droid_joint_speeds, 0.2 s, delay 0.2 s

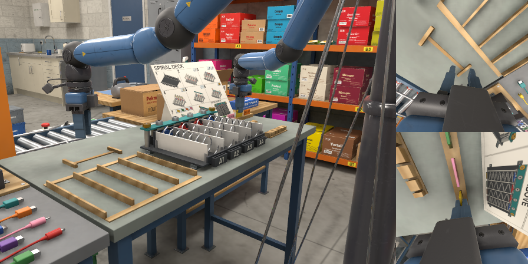R joints 32 27 58 0 -85 -115, 513 -487 899, 1 0 -100, 99 -12 1, 4. L joints 8 41 43 0 -84 -160, 650 301 950, -1 0 -100, -48 88 1, 33. Torso joints 830. Base. Camera -141 920 1219, 51 -82 -27, -85 -53 1

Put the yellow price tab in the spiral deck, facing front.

[-0.10, -0.31, 0.73, 0.00, -0.42, 0.10, 1.00, 0.00, 0.00, 0.01, 0.00, 0.00, 0.00, 0.65, 0.000, 0.000, 0.000, 0.00]
